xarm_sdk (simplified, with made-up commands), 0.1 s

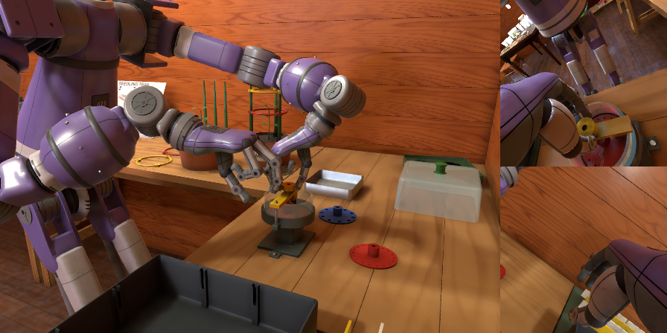R 518 -108 212, 47 9 -88, 87 15 47, 39, tips 15 20 124, 24 74 125, 6 74 126, -10 40 66. L 482 112 143, 0 0 -100, 95 31 0, 24, tips 16 -27 124, 24 -66 125, 6 -66 125, -10 -40 63. Base. Camera 779 -631 434, -45 84 -30, 88 47 -1
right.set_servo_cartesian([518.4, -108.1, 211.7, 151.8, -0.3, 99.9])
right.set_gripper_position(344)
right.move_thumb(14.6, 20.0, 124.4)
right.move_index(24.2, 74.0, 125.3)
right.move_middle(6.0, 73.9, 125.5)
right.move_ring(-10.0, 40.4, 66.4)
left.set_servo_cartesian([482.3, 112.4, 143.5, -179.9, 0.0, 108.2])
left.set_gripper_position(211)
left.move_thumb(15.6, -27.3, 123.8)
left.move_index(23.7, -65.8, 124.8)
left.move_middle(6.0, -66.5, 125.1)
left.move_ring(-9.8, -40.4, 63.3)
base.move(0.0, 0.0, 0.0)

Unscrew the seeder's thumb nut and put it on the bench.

right.set_servo_cartesian([518.6, -107.4, 211.9, 151.8, -0.2, 99.9])
right.set_gripper_position(348)
right.move_thumb(14.7, 19.7, 124.4)
right.move_index(24.2, 74.2, 125.4)
right.move_middle(6.0, 74.1, 125.6)
right.move_ring(-10.0, 40.4, 66.5)
left.set_servo_cartesian([483.1, 112.9, 143.5, -179.9, 0.0, 136.7])
left.set_gripper_position(76)
left.move_thumb(16.6, -41.3, 119.8)
left.move_index(22.9, -60.6, 123.4)
left.move_middle(6.0, -57.8, 122.3)
left.move_ring(-9.8, -40.4, 60.3)
base.move(-0.2, -0.2, 0.0)
